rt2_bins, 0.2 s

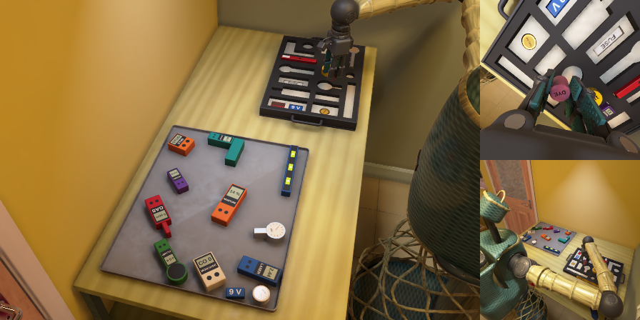R 525 -421 923, 1 1 -100, 59 -80 0, 30. Base. Camera 326 936 1899, 26 -63 -73, -93 -38 0

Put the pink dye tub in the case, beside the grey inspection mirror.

0 113 91 125 128 128 128 196 128 128 128
